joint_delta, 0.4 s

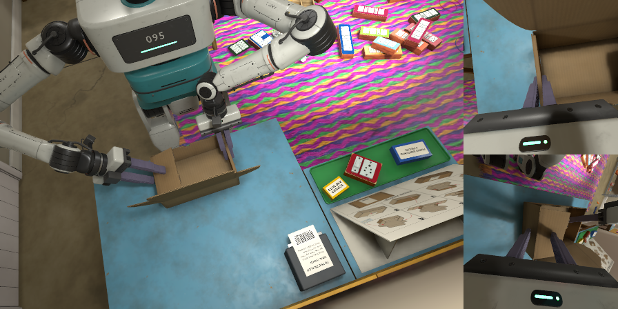R joints 65 70 -77 123 -79 53 -135, 378 -140 88, 7 63 -77, 0 78 63, 54. L joints 105 23 -125 134 -122 69 -60, 363 97 37, 38 0 -93, 1 -100 0, 9. Torso joints 340. Base. Camera 811 48 917, -45 6 -89, 30 95 -9

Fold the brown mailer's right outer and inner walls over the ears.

R457508514448617476365500 L499499499500498500499498 B500500500
